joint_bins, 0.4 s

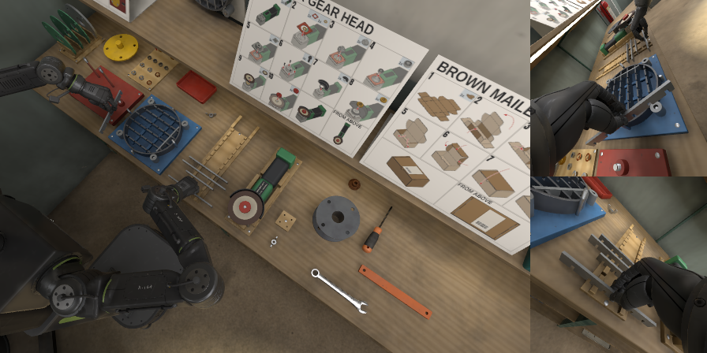R joints 103 57 -115 134 47 -70 89, 454 -176 31, 0 1 -100, 100 -1 0, 0, tips 12 33 104, 20 44 106, 5 44 105, -8 34 48, -18 34 44. L joints 105 64 -102 101 120 -55 -38, 515 223 118, 3 -7 -100, -40 91 -7, 0, tips 13 -33 104, 20 -43 105, 5 -44 105, -8 -36 47, -18 -35 43. Torso joints 613. Base. Camera 350 -560 1013, 29 18 -94, 57 -82 2

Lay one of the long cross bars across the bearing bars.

140 109 134 100 156 158 81 0 128 128 128 128 128 128 128 128 128 128 128 128 128 128 128 128 127 128 127 129 127 128 2 128 128 128 128 128 128 128 128 128 128 128 128 128 128 128 127 128 128 128
